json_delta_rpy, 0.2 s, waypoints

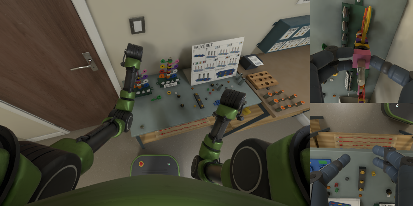R 384 -390 914, 0 0 -100, -38 93 0, 38, tips 0 -28 145, 12 27 147, -12 27 147. L 674 122 950, 0 0 -100, 95 32 0, 23, tips 0 20 130, 12 -20 130, -12 -19 131. Base. Head 0 60. Camera 100 -1 1551, 50 0 -87, 0 -100 0

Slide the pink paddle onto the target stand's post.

{"right": {"position": {"x": 0.0, "y": -0.1, "z": 0.0}, "thumb": {"thumb_x": 0.0, "thumb_y": -0.1, "thumb_z": 0.0}, "index": {"index_x": 0.0, "index_y": -0.1, "index_z": 0.1}, "middle": {"middle_x": 0.0, "middle_y": 0.1, "middle_z": -0.1}}, "left": {"position": {"x": 0.1, "y": -0.5, "z": 10.2}, "grip": 0.22, "thumb": {"thumb_x": 0.0, "thumb_y": 3.0, "thumb_z": 0.0}, "index": {"index_x": 0.0, "index_y": -3.0, "index_z": 0.0}, "middle": {"middle_x": 0.0, "middle_y": -3.0, "middle_z": 0.0}}, "base": {"forward": -0.1, "left": -0.1, "turn_left": 0.0}}
